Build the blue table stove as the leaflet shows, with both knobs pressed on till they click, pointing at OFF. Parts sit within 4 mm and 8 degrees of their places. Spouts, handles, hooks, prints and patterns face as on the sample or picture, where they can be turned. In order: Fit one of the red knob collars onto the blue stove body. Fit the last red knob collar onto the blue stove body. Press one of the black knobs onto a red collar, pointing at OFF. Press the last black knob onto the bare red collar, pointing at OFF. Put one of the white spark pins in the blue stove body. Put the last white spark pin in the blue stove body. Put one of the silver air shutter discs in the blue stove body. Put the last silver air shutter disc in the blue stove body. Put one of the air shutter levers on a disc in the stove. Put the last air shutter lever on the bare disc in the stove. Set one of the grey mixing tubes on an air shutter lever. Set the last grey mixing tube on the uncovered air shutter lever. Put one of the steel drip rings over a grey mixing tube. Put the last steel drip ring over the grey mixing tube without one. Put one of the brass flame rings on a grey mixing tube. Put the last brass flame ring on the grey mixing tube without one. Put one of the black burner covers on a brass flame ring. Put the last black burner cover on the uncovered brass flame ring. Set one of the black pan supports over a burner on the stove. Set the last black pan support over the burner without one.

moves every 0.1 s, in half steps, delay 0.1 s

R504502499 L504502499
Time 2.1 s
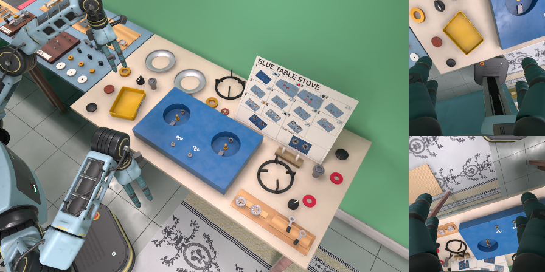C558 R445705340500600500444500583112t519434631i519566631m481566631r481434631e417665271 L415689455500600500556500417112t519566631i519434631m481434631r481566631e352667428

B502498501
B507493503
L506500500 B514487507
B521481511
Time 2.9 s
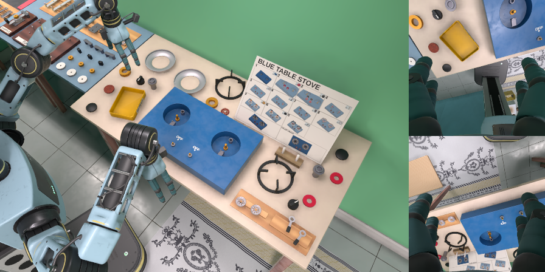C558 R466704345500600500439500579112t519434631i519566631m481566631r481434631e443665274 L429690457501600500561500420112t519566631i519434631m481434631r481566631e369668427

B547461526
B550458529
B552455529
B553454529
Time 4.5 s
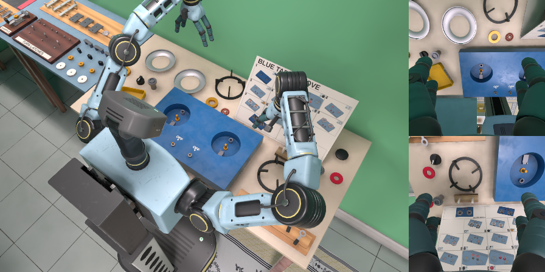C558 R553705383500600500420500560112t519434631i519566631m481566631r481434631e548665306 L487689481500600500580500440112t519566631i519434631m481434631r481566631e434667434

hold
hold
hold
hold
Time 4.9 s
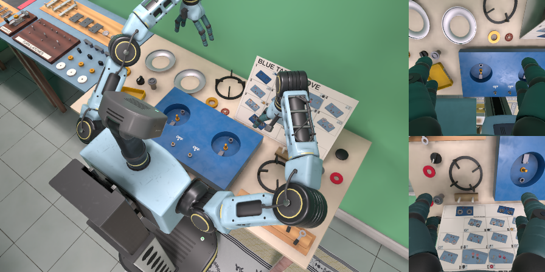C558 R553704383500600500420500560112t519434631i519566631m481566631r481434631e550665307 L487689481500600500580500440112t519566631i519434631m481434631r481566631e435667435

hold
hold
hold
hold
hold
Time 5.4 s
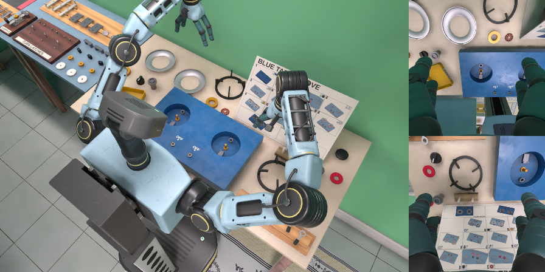C558 R554705383500600500420500560112t519434631i519566631m481566631r481434631e550665307 L487689481500600500580500440112t519566631i519434631m481434631r481566631e435667435

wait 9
R501500496500502500500
R511498488501506498500
R528494475503516495500e496502478
R547490457504526493500e491504463
R565488439506536492500e489508449
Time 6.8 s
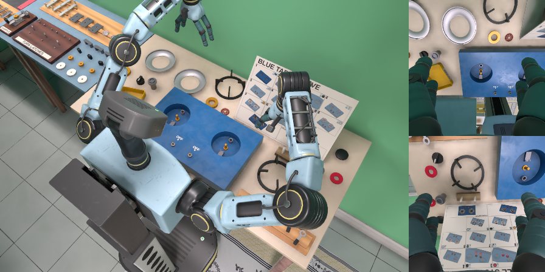C558 R557704380502600501423501564112t519434631i519566631m481566631r481434631e549666304 L487689481500600500580500440112t519566631i519434631m481434631r481566631e435667435

R580490420508544491500e489518436
R588494403508552493500e488528426
R592504389510558497500e488538420
R590516381510562499500e490550419
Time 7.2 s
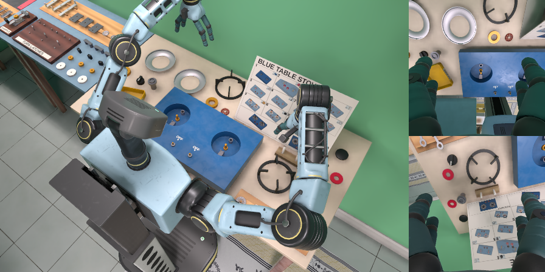C558 R571702367506600505443499582112t519434631i519566631m481566631r481434631e548671291 L487689481500600500580500440112t519566631i519434631m481434631r481566631e435667435

R583534379509562503500e493564423
R570552387509560508500e498576432
R559570403508554512500e502580445
R548582425505548515500e511586461
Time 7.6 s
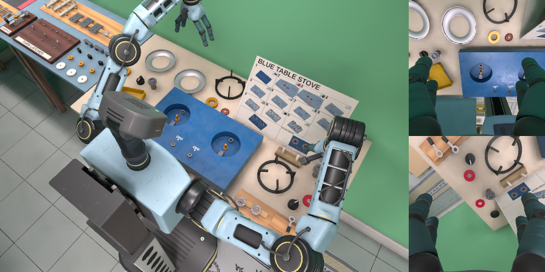C558 R585708347505599510476491597112t519434631i519566631m481566631r481434631e547684278 L487689481500600500580500440112t519566631i519434631m481434631r481566631e435667435

R535590450503542516500e518588478
R524592476498534515500e528588496
R515588502495526512500e535584512
R509578522492518509500e542572529
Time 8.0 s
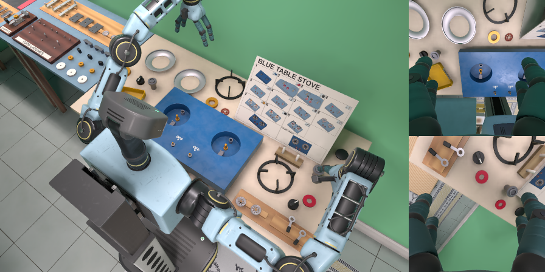C558 R592723338498599513501487599112t519434631i519566631m481566631r481434631e551699275 L487689481500600500580500440112t519566631i519434631m481434631r481566631e435667435

R505564536491512505500e540556536
R501548544488508502500e539542540
R499536544489506497500e534530544
R498524540488504495500e529520541
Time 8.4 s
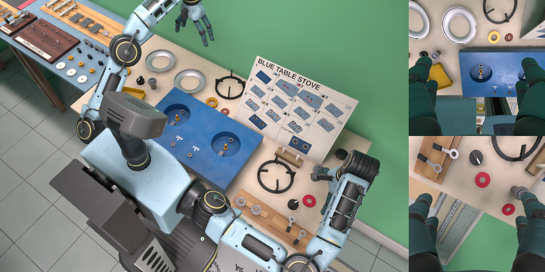C558 R593734345495600507509493599112t519434631i519566631m481566631r481434631e557707282 L487689481500600500580500440112t519566631i519434631m481434631r481566631e435667435

R498516534489502493500e524514537
R498510528492502494500e518508532
R498506520494500493500e513502521 Le506504500
R497502511
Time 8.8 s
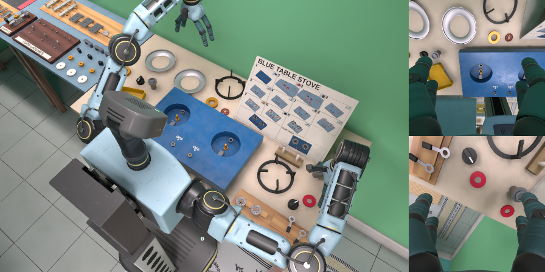C558 R594737350498600501511499599112t519434631i519566631m481566631r481434631e560709287 L487689481500600500580500440112t519566631i519434631m481434631r481566631e434666435

R497500505
hold
hold
hold
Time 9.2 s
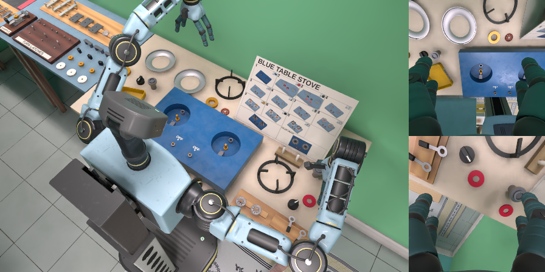C558 R593737352500600500510500599112t519434631i519566631m481566631r481434631e561708287 L487689481500600500580500440112t519566631i519434631m481434631r481566631e435667435

hold
hold
R496500499
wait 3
R496526499t500508500i500492500m500492500r500508500 Lt500492500i500508500m500508500r500492500
R496550499t500512500i500488500m500488500r500512500 Lt500488500i500512500m500512500r500488500
R497572497t500511500 Lt500488500i500512500m500512500r500488500
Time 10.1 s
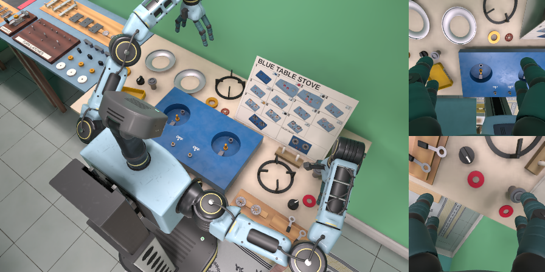C558 R593740352500600500510500599103t519441632i519560632m481560632r481440632e560709286 L487689481500600500580500440104t519559631i519440631m481440631r481560631e435667435

R498578499t500511499i500489499m500489499r500511499 Lt500498501i500504501m500504501r500496501
R498584499t500511500i500489500m500489500r500511500 Lt500488501i500519502m500519502r500481502
R496584499t500511495i500489497m500489497r500511497 Lt500496500i500505501m500505501r500495501
R498584499500502500500t500513488i500488490m500488490r500512490 Lt500486500i500520500m500520500r500480500
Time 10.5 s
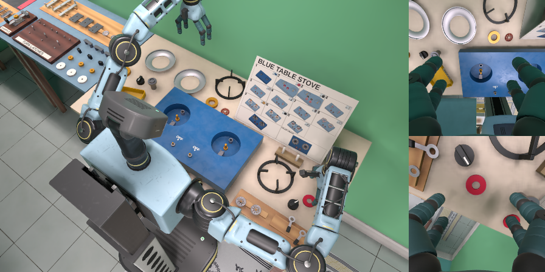C558 R593755351500600500510500599076t519455630i519547631m481547631r481453631e559710284 L487689481500600500580500440079t519548632i519454633m481454633r481546633e435667435

R498582499i500486486m500486486r500514486 Lt500504499i500494498m500494498r500506498
R496578499t500505492i500494491m500494491r500506491
R496570499t500504495i500495493m500495493r500505493 Lt500507499
R498546499t500502499i500499500m500499500r500501500
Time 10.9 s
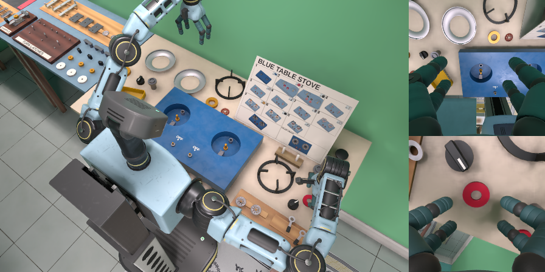C558 R593768351500600500511500599055t519464619i519536620m481536620r481464620e558710283 L487689481500600500580500440085t519551632i519450632m481450632r481550632e435667435

R498524499t500507498i500491498m500491498r500509498
Rt500502499i500497499m500497499r500503499
Rt500504498i500492497m500492497r500508497
Rt500497500i500504500m500504500r500496500
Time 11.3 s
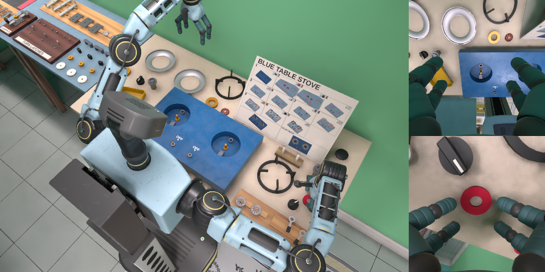C558 R593771351500600500511500599045t519469617i519530618m481530618r481470618e558711283 L487689481500600500580500440088t519552631i519448631m481448631r481552631e435667435

Rt500498500i500503499m500503499r500497499
Ri500504499m500504499r500496499
R496506499t500505495i500496495m500496495r500504495
R491514498i500495495m500495495r500505495
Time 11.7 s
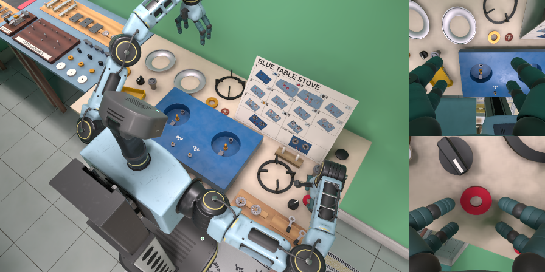C558 R593771351500600500511500599050t519467617i519533617m481533617r481467617e558711283 L487689481500600500580500440088t519552631i519448631m481448631r481552631e435667435

R489526499499498498500i500495495m500495495r500505495
R491538498t500503497i500497496m500497496r500503496
R494540500t500502497i500498497m500498497r500502497
R496534499t500502498i500497498m500497498r500503498
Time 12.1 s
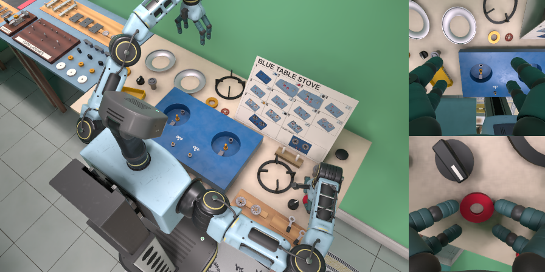C558 R592777351500600500510500599037t519474611i519527611m481527611r481473611e558711283 L487689481500600500580500440088t519552631i519448631m481448631r481552631e435667435

R498522499t500503498i500497498m500497498r500503498
Rt500504499i500496499m500496499r500504499
Rt500504499
Rt500505500i500496500m500496500r500504500
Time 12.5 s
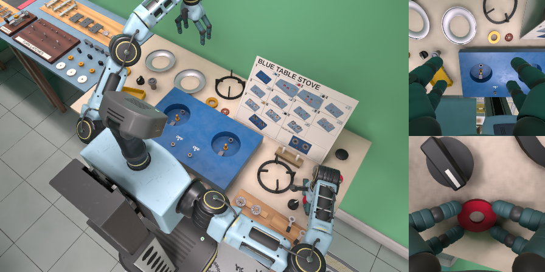C558 R592780351500600500510500599030t519478609i519523609m481523609r481477609e558711283 L487689481500600500580500440088t519552631i519448631m481448631r481552631e435667435

Rt500505500i500495500m500495500r500505500
Rt500499500i500499500m500499500r500505500
Rt500501499i500498498m500498498r500502498
Rt500502498i500496497m500495497r500503497
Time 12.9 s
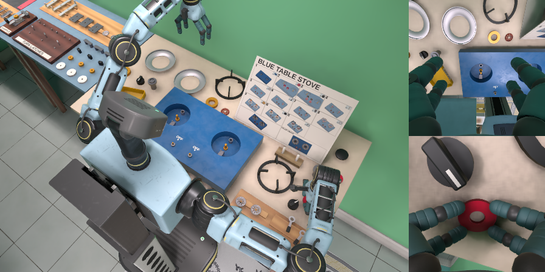C558 R592779351501600500510500599027t519479609i519522610m481522610r481480610e558711283 L487689481500600500580500440088t519552631i519448631m481448631r481552631e435667435

Ri500495497r500504497
Rt500503499
Ri500495498m500495498r500505498
Rt500504498i500494497m500494497r500506497
R496490501t500505498i500493497m500493497 Lt500488500i500511500m500511500r500489500
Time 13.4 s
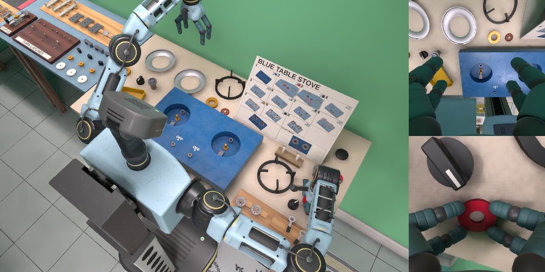C558 R592779351500600500510500599025t519480609i519521609m481521609r481480609e558711283 L487689481500600500580500440088t519552631i519448631m481448631r481552631e435667435

R492466502
R479440513 Lt500489500i500511500m500511500r500489500
R457422525 Lt500489500i500511500m500511500r500489500
R432422539 Lt500488500i500511500m500511500r500488500
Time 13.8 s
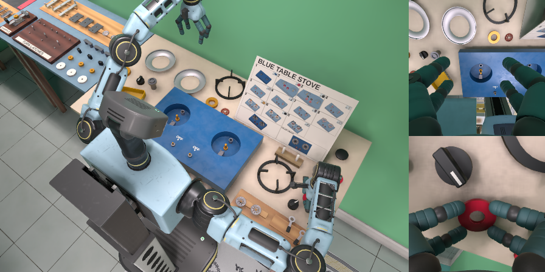C558 R589771353501600500510500599025t519480609i519521609m481521609r481480609e558710283 L487689481500600500580500440063t519539631i519460631m481460631r481540631e435667435

R414432549 Lt500488500i500512500m500512500r500488500
R402448557 Lt500495500i500511500m500511500r500489500
R395460561 Lt500496500i500505500m500505500r500495500
R389470562
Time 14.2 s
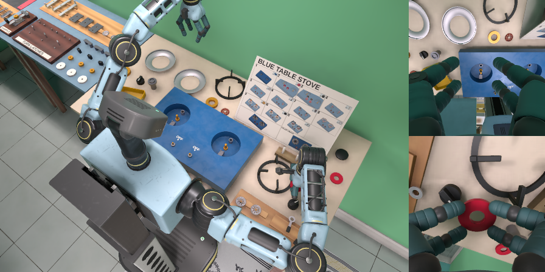C558 R576761361501600500510500599025t519480609i519521609m481521609r481480609e559710285 L487689481500600500580500440042t519529631i519471631m481471631r481529631e435667435

R387476561e529506560 Lt500493498i500506498m500506498r500494498e504502499
R386480559e529504569 Lt500499500i500502500m500502500r500499500
R384480558e531502574 Li500502500m500502500r500498500
R383482554501500504500
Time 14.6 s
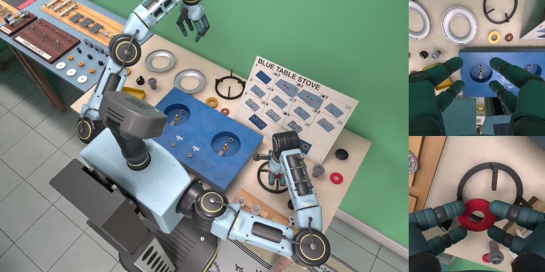C558 R557757371501600499511500599025t519480609i519521609m481521609r481480609e564712295 L487689481500600500580500440034t519525631i519474631m481474631r481526631e435666434

R381482550 Lt500501500
R380482546
R377480543501500502500
R376480539
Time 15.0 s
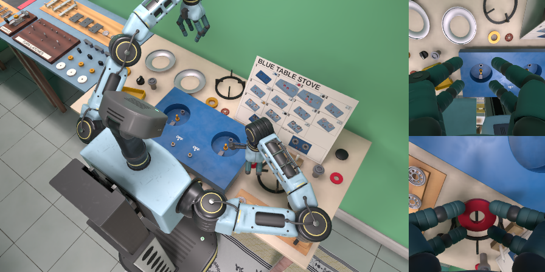C558 R534753381501600500511500599025t519480609i519521609m481521609r481480609e569713315 L487689481500600500580500440036t519526631i519474631m481474631r481526631e435666434

R373482536e499488621
R374482532e487484625
R373482528
R372484526
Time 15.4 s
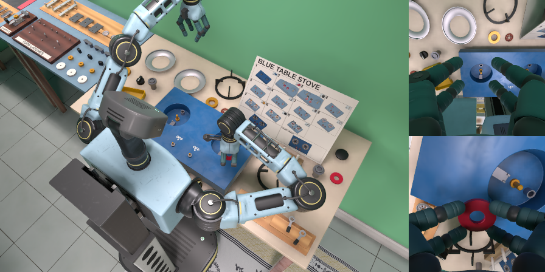C558 R512749387501600500511500599025t519480609i519521609m481521609r481480609e567711337 L487689481500600500580500440036t519526631i519474631m481474631r481526631e435667434

R371490524
R373502523
R375514521
R394530517
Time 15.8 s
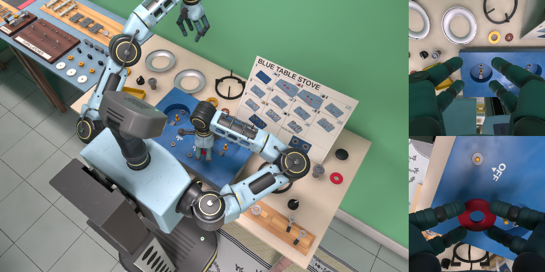C558 R491749391501600499511501599025t519480609i519521609m481521609r481480609e557709358 L487689481500600500580500440036t519526631i519474631m481474631r481526631e435667434

R424546512
R458544506
R480530502
Rt500505497i500493496m500492495
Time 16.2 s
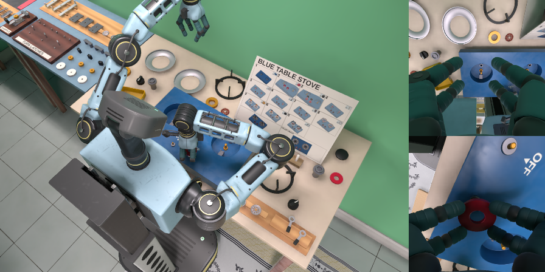C558 R481755393500600499511501599025t519480609i519521609m481521609r481480609e551711366 L487689481500600500580500440036t519526631i519474631m481474631r481526631e435667434

hold
hold
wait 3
R501502498
hold
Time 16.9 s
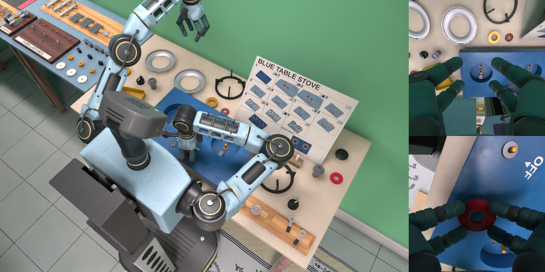C558 R481755393500600500511500599025t519480609i519521609m481521609r481480609e551711366 L487689481500600500580500440036t519526631i519474631m481474631r481526631e435667434

hold
hold
R497504497
R496506495
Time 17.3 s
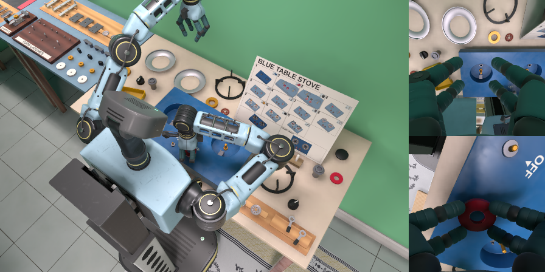C558 R481755393500600500511500599025t519480609i519521609m481521609r481480609e552711366 L487689481500600500580500440036t519526631i519474631m481474631r481526631e435667434

R496510495
R496514495
R496518495
R499522496
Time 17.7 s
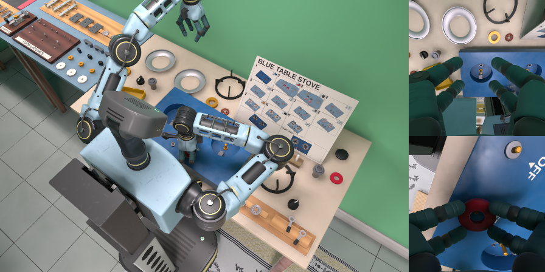C558 R481757392500600500511500599025t519480609i519521609m481521609r481480609e551712366 L487689481500600500580500440036t519526631i519474631m481474631r481526631e435667434

R499522498
R499522498
R499522498
R499520498
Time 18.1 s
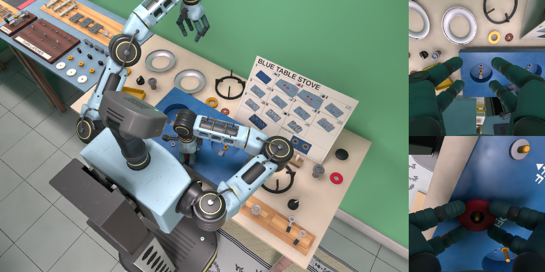C558 R481761392500600500511500599025t519480609i519521609m481521609r481480609e552714365 L487689481500600500580500440036t519526631i519474631m481474631r481526631e435667434

hold
hold
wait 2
R499504498t500502499i500496498m500496498r500503499
R499506498t500500501i500500501m500499500r500501500
